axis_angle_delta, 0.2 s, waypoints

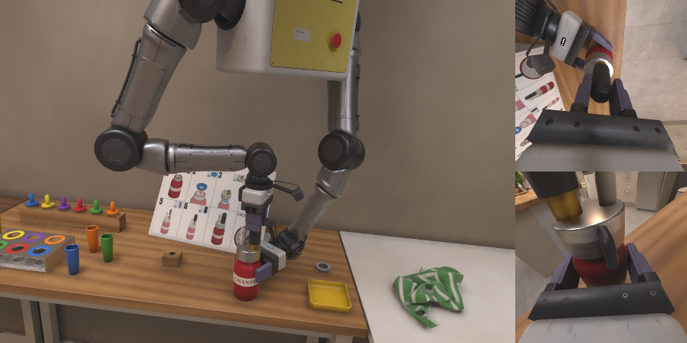R -16 80 82, -9 99 -9, 100 9 0, 73. L -31 81 223, 0 -1 -100, -50 87 -1, 30. Base. Camera -625 607 606, 72 -63 -29, -64 -77 7

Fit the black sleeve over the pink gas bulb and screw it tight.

right position: 0.1 0.0 0.0; rotation: 0.56 -0.12 0.82 0.4; gripper: 6.0
left position: 0.0 0.0 -0.1; rotation: 0.17 0.15 0.97 0.6; gripper: 4.2
base: 0.0 0.0 0.0
